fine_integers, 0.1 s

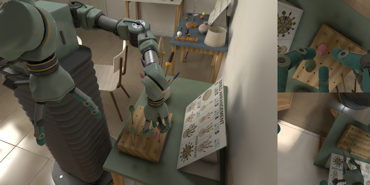R 432 -283 497, 0 0 -100, 0 100 0, 142, tips 0 -82 147, 71 41 147, -71 41 147. L 588 -33 235, 4 -1 -100, -39 -92 -1, 30, tips 0 23 146, 20 -12 147, -20 -12 146. Base. Camera 761 -485 862, -36 66 -66, 89 45 -4
43156,-28340,49737,-33,-31380,-21,14210,0,-8183,14668,7070,4080,14674,-7069,4081,14674,58793,-3283,23450,30746,-6271,699,2983,0,2296,14610,1969,-1175,14684,-1973,-1153,14627,0,0,0

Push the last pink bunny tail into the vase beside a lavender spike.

43150,-28328,49741,-35,-31380,-15,14210,0,-8180,14669,7068,4079,14675,-7068,4079,14675,58864,-3066,20672,30748,-6268,700,2455,0,2046,14610,1669,-925,14584,-1723,-953,14627,-2,2,0
